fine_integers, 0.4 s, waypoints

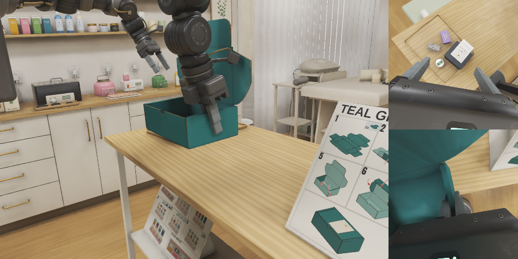R 507 -105 1081, 28 0 -96, 0 -100 0, 9. L 693 498 1170, 34 -40 -85, -76 -65 0, 107. Base. Camera 106 -651 1271, 52 81 -28, 84 -55 -5
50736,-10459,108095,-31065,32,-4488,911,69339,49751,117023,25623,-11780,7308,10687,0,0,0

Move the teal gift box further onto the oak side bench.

50984,-10447,107990,-31046,38,-4447,0,69617,49756,116854,25625,-11774,7272,10686,7328,7,13
